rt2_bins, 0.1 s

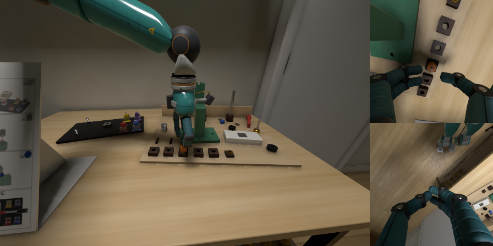R 332 -273 336, 0 1 -100, 0 100 1, 0, tips 0 -7 145, 12 3 146, -12 3 146. L 422 241 60, 0 0 -100, -65 -76 0, 31, tips 0 24 129, 12 -23 131, -12 -24 130. Base. Head 37 26. Camera 181 55 264, 72 54 -44, 60 -80 0

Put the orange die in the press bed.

0 128 128 128 128 128 128 255 128 128 128 128 128 128 128 128 128 128 128 127 128 128 128 193 128 128 128 128 128 128 128 128 128 128 128 128 128 128
